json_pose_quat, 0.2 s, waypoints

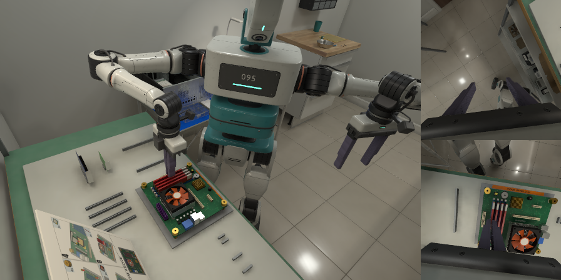R 400 -194 84, 2 1 -100, 65 76 2, 3. L 299 368 199, 0 0 -100, 45 -89 0, 90. Base. Camera 950 28 703, -77 -13 -63, -23 97 7
{"right": {"position": [0.400, -0.194, 0.084], "rotation": [0.009, 0.345, 0.939, 0.007], "gripper": 0.003}, "left": {"position": [0.299, 0.368, 0.199], "rotation": [0.001, -0.973, -0.230, -0.002], "gripper": 0.090}, "base": [0.000, 0.000, 0.000]}

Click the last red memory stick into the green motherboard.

{"right": {"position": [0.400, -0.195, 0.082], "rotation": [0.005, 0.345, 0.939, 0.010], "gripper": 0.013}}
